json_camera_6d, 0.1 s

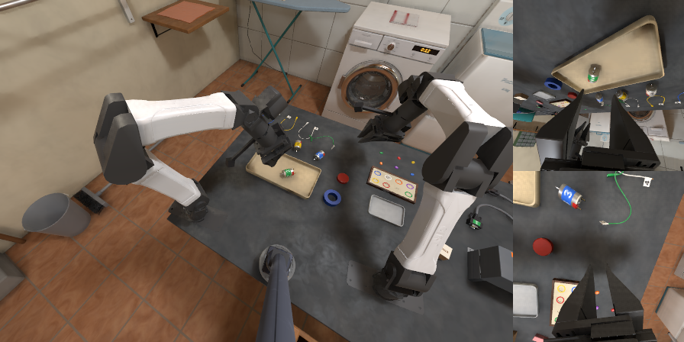R 382 -120 705, -17 43 89, 13 -88 45, 20. L 44 -39 648, 51 37 78, -27 -80 55, 46. Camera 632, 0 -55 -84
{"right": {"position": [0.382, -0.120, 0.705], "rotation": [-0.977, -0.192, -0.096, 0.130, -0.884, 0.449], "gripper": 0.020}, "left": {"position": [0.044, -0.039, 0.648], "rotation": [-0.820, 0.484, 0.305, -0.266, -0.795, 0.545], "gripper": 0.046}}

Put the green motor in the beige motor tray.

{"done": true}
